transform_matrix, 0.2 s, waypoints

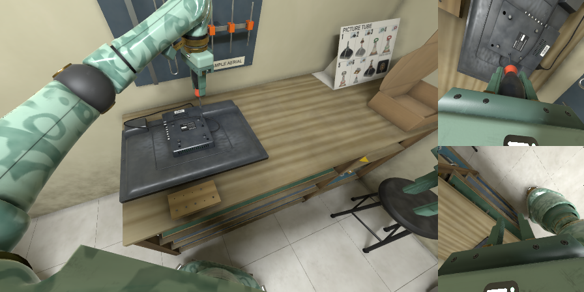R 355 -328 968, -1 1 -100, -100 0 1, 30. L 629 172 959, 0 4 -100, 72 70 2, 35. Base. Head 11 53. Camera 184 15 1262, 59 12 -80, 20 -98 0
right matrix: 0.002 -1.000 -0.006 0.355 -1.000 -0.002 0.007 -0.328 -0.007 0.006 -1.000 0.968; gripper: 0.030
left matrix: -0.699 0.715 -0.003 0.629 0.715 0.699 0.036 0.172 0.027 0.023 -0.999 0.959; gripper: 0.035
base: 0.000 0.000 0.000
head: 0.200 0.921

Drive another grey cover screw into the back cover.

left matrix: -0.960 0.278 -0.021 0.629 0.278 0.960 0.030 0.172 0.028 0.023 -0.999 0.962; gripper: 0.000
